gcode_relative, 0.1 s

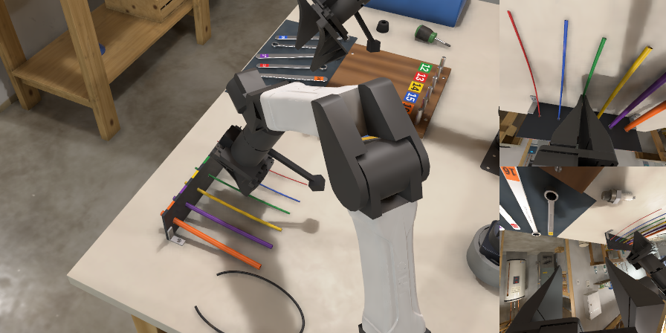R 481 -182 130, 49 63 -60, -81 59 -3, 75. L 434 114 21, 44 7 -90, -14 99 0, 3. Camera 56 643 780, 39 -56 -73, -83 -56 -2

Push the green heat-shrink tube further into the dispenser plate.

T2 G91 G1 X-0.9 Y0.5 Z-0.6 A0.0 B0.0 C0.0 S2.4
